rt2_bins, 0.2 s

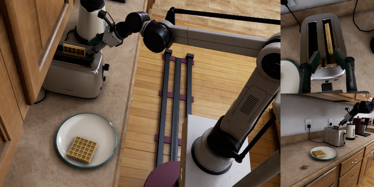R 649 -233 240, 70 2 -71, 2 -100 -1, 36. Camera 466 615 1130, -5 -60 -80, -98 -13 16

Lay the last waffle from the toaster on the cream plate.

0 129 127 127 128 128 128 181
